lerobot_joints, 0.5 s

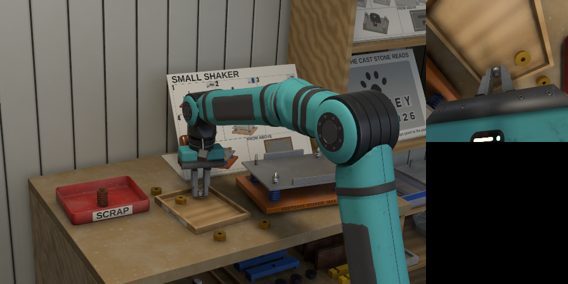R joints 14 15 93 1 72 14, 778 -174 28, 0 0 -100, 48 88 0, 17. Camera -315 905 762, 65 -67 -36, -71 -71 3
{"j1.pos": 14.3, "j2.pos": 14.6, "j3.pos": 93.3, "j4.pos": 0.6, "j5.pos": 71.8, "j6.pos": 14.1, "grip.pos": 16}

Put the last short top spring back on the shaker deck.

{"j1.pos": 22.5, "j2.pos": 13.9, "j3.pos": 85.5, "j4.pos": 0.6, "j5.pos": 80.2, "j6.pos": 4.9, "grip.pos": 0}
